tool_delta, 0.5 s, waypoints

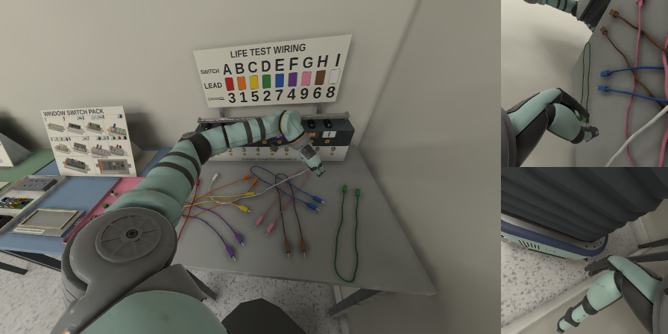R 219 965 -293, 19 88 -44, -23 47 85, 81, tips 13 -10 103, 18 89 104, 3 90 105. L 184 433 412, 38 91 18, -43 0 90, 10, tips 13 -23 105, 13 -55 105, 5 -37 62. Base. Head 41 37. Camera 1348, -7 68 73, 99 10 0

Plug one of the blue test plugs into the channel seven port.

R500500500500500500500t500500500i500500500m500500500 L536464486527501559499t500500500i500500500m500500500 B500500500
